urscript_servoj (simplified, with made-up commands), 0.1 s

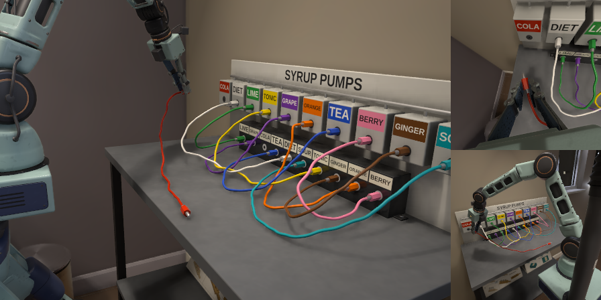R joints -15 22 25 95 -26 38 30, 559 334 1071, 45 20 -87, 40 -92 0, 15. Torso joints 336. Base. Camera 49 -891 1221, 47 84 -27, 88 -48 2
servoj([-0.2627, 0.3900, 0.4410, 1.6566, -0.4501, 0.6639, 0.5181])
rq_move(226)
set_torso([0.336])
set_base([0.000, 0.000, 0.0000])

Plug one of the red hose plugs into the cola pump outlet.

servoj([-0.3816, 0.4995, 0.3386, 1.4916, -0.5352, 0.7407, 0.7127])
rq_move(254)
